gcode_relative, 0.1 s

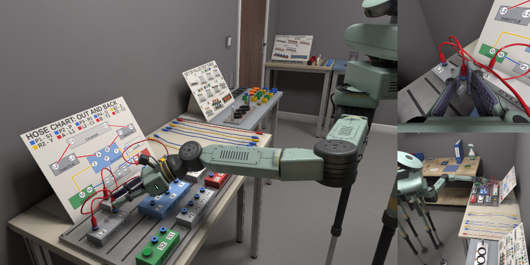R 976 228 88, 88 19 -44, 21 -98 0, 11. Base. Camera 743 890 579, 0 -92 -40, -100 1 -3

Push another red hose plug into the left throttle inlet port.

G91 G1 X-0.2 Y0.5 Z-3.0 A0.0 B-0.1 C-0.1 S0.0
